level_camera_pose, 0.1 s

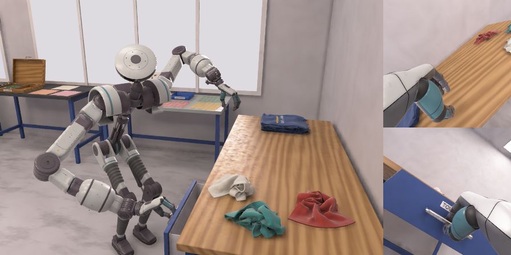R -84 907 1362, 84 50 -22, 48 -87 -13, 0, tips 21 51 151, 25 65 153, 6 61 153. L 253 533 2047, 8 100 -4, -89 9 45, 41, tips 21 -27 153, 30 -88 155, 6 -89 154. Base. Camera 1587, 0 31 95, 100 0 0
R479727590584550478548413487000t500500500i500500500m500500500 L563633762508600496411509545041t500500500i500500500m500500500 B500500500

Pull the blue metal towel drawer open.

R474726591584550478548413487000t504529487i503482491m500493496
